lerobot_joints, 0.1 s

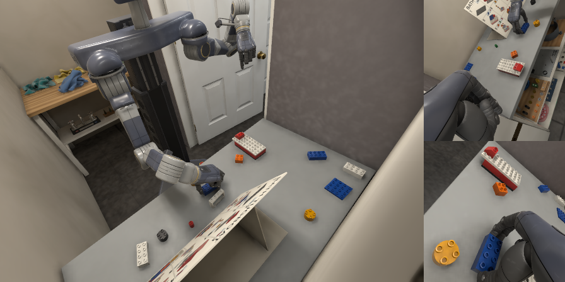R joints 13 36 -8 80 44 -108 -72, 499 -156 21, 0 0 -100, 14 99 0, 57, tips 15 8 125, 23 80 126, 7 80 125, -10 40 60, -21 40 55. L joints 99 77 -42 123 116 -100 -10, 282 301 260, 1 0 -100, -77 64 0, 0, tips 21 -44 80, 17 -48 125, 6 -43 75, -10 -41 66, -23 -38 59. Torso joints 567. Base. Camera 876 -396 651, -59 44 -67, 69 72 -13
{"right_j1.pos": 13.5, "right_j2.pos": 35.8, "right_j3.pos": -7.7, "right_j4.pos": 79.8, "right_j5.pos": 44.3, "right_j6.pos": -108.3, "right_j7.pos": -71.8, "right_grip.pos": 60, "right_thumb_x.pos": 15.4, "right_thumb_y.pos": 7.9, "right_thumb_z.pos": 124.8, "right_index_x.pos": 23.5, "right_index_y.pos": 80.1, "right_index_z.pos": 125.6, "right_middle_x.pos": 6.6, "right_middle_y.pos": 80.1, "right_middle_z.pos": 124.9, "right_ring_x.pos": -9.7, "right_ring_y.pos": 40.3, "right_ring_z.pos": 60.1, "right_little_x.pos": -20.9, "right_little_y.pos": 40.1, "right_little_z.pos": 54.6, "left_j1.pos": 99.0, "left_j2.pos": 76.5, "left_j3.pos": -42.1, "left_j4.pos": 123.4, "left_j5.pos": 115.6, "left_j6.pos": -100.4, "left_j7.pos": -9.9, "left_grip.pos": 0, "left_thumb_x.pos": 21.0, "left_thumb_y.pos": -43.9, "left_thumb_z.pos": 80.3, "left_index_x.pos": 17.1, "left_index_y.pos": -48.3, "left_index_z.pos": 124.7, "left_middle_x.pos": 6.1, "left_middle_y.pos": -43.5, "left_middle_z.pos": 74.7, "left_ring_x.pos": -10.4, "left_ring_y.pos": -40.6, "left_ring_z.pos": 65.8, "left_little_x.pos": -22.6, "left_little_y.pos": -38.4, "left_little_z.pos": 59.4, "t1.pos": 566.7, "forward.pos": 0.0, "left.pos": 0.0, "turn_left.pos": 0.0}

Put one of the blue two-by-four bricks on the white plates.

{"right_j1.pos": 13.4, "right_j2.pos": 36.4, "right_j3.pos": -7.6, "right_j4.pos": 80.2, "right_j5.pos": 44.5, "right_j6.pos": -108.9, "right_j7.pos": -71.2, "right_grip.pos": 44, "right_thumb_x.pos": 18.3, "right_thumb_y.pos": 50.8, "right_thumb_z.pos": 114.7, "right_index_x.pos": 21.6, "right_index_y.pos": 57.6, "right_index_z.pos": 121.6, "right_middle_x.pos": 6.0, "right_middle_y.pos": 58.6, "right_middle_z.pos": 118.9, "right_ring_x.pos": -9.7, "right_ring_y.pos": 40.8, "right_ring_z.pos": 57.5, "right_little_x.pos": -20.8, "right_little_y.pos": 39.8, "right_little_z.pos": 53.4, "left_j1.pos": 99.0, "left_j2.pos": 76.5, "left_j3.pos": -42.1, "left_j4.pos": 123.4, "left_j5.pos": 115.5, "left_j6.pos": -100.4, "left_j7.pos": -9.9, "left_grip.pos": 0, "left_thumb_x.pos": 21.8, "left_thumb_y.pos": -44.7, "left_thumb_z.pos": 80.7, "left_index_x.pos": 16.9, "left_index_y.pos": -48.3, "left_index_z.pos": 125.0, "left_middle_x.pos": 6.0, "left_middle_y.pos": -43.2, "left_middle_z.pos": 74.8, "left_ring_x.pos": -10.4, "left_ring_y.pos": -40.4, "left_ring_z.pos": 66.1, "left_little_x.pos": -22.5, "left_little_y.pos": -38.4, "left_little_z.pos": 59.3, "t1.pos": 566.7, "forward.pos": 0.1, "left.pos": -0.1, "turn_left.pos": 0.0}
